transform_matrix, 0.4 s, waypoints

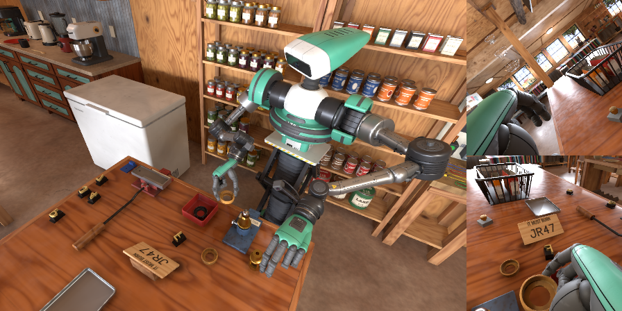R 493 -29 144, 31 51 -80, 85 -52 0, 33, tips 15 13 124, 15 78 125, 6 45 63, -10 43 55, -22 42 51. L 656 251 242, 58 3 -81, -81 -4 -58, 46, tips 15 -16 124, 24 -77 125, 6 -77 125, -10 -40 66, -22 -39 59. Base. Camera 944 328 794, -62 -47 -62, -64 77 6
right matrix: 0.419 0.853 0.312 0.493 0.686 -0.522 0.506 -0.029 0.594 0.002 -0.804 0.144; gripper: 0.033; thumb: 0.015 0.013 0.124; index: 0.015 0.078 0.125; middle: 0.006 0.045 0.063; ring: -0.010 0.043 0.055; little: -0.022 0.042 0.051
left matrix: 0.048 -0.813 0.581 0.656 -0.999 -0.035 0.033 0.251 -0.007 -0.582 -0.814 0.242; gripper: 0.046; thumb: 0.015 -0.016 0.124; index: 0.024 -0.077 0.125; middle: 0.006 -0.077 0.125; ring: -0.010 -0.040 0.066; little: -0.022 -0.039 0.059
base: 0.000 0.000 0.000

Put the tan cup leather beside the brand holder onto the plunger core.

right matrix: 0.342 0.907 0.246 0.467 0.725 -0.421 0.544 0.005 0.597 -0.007 -0.802 0.157; gripper: 0.018; thumb: 0.016 0.022 0.124; index: 0.016 0.069 0.124; middle: 0.007 0.045 0.063; little: -0.021 0.042 0.051
left matrix: 0.048 -0.813 0.581 0.656 -0.999 -0.035 0.033 0.251 -0.006 -0.582 -0.813 0.242; ring: -0.010 -0.040 0.065
